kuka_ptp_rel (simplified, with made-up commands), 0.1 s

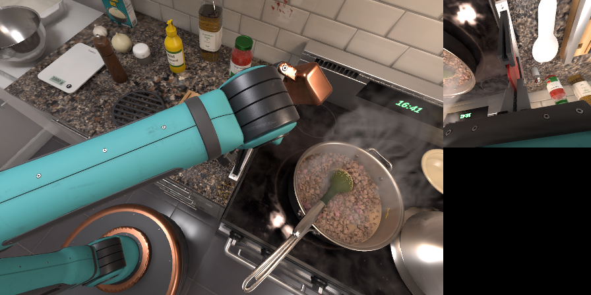R joints 38 -9 96 18 71 -40, 562 -309 1112, 48 0 -88, 1 100 0, 3. Camera 297 -329 1512, 40 15 -90, 45 -89 5

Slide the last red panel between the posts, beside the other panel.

PTP_REL {A1 0.00, A2 -0.06, A3 0.64, A4 0.07, A5 -0.56, A6 -0.20}
GRIP(0.0)
